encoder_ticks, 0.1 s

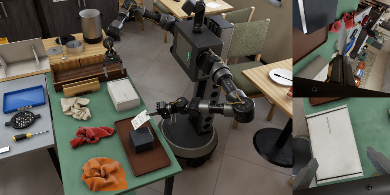R joints 117 17 -127 85 -33 37 -100, 600 -69 189, -3 45 -89, 100 6 0, 101. L joints 102 88 -120 134 -8 -23 8, 504 356 179, 82 -39 -41, 45 2 89, 0. Torso joints 635. Base. Camera 833 1302 1202, -24 -71 -67, -95 32 0
3378,2239,599,3013,1674,2471,907,101,3205,3049,681,3577,1962,1788,2142,0,635,0,0,2048

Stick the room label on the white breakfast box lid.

3381,2240,600,3013,1673,2473,907,101,3175,2936,710,3627,1958,1646,2216,1,633,0,0,2048
